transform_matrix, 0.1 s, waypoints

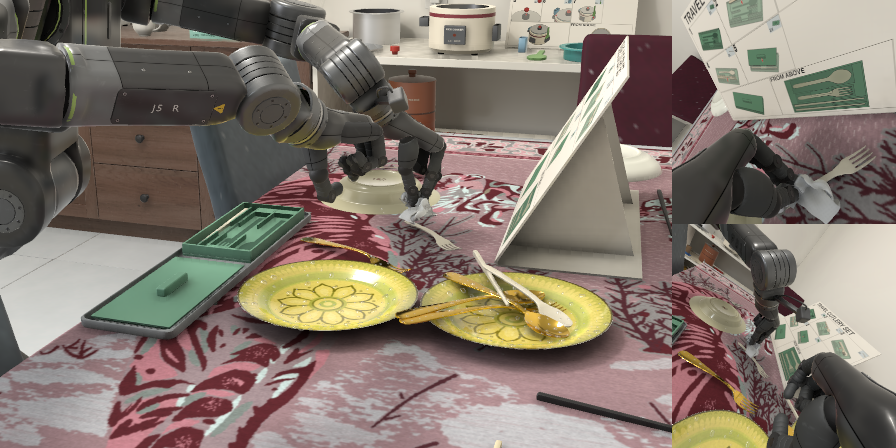R 460 -254 888, 21 27 -94, 58 74 34, 9, tips 18 30 106, 18 64 108, 7 44 74, -10 41 66, -22 39 60. L 563 -5 803, 0 0 -100, -89 -45 0, 0, tips 16 -38 126, 25 -49 125, 7 -48 126, -10 -43 56, -22 -42 51. Base. Camera 479 -1302 1197, -3 95 -32, 100 3 -1
right matrix: -0.790 0.575 0.211 0.460 0.613 0.742 0.273 -0.254 0.001 0.345 -0.939 0.888; gripper: 0.009; thumb: 0.018 0.030 0.106; index: 0.018 0.064 0.108; middle: 0.007 0.044 0.074; ring: -0.010 0.041 0.066; little: -0.022 0.039 0.060
left matrix: 0.448 -0.894 0.003 0.563 -0.894 -0.448 0.000 -0.005 0.002 -0.002 -1.000 0.803; gripper: 0.000; thumb: 0.016 -0.038 0.126; index: 0.025 -0.049 0.125; middle: 0.007 -0.048 0.126; ring: -0.010 -0.043 0.056; little: -0.022 -0.042 0.051
base: 0.000 0.000 0.000

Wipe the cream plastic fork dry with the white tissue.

right matrix: -0.785 0.584 0.208 0.461 0.620 0.738 0.268 -0.254 0.003 0.339 -0.941 0.887; gripper: 0.008; thumb: 0.018 0.030 0.105; middle: 0.007 0.044 0.073; little: -0.021 0.039 0.060
left matrix: 0.446 -0.895 0.004 0.563 -0.895 -0.446 -0.002 -0.005 0.004 -0.003 -1.000 0.775; thumb: 0.016 -0.051 0.122; index: 0.023 -0.044 0.123; middle: 0.006 -0.043 0.123; little: -0.021 -0.041 0.051
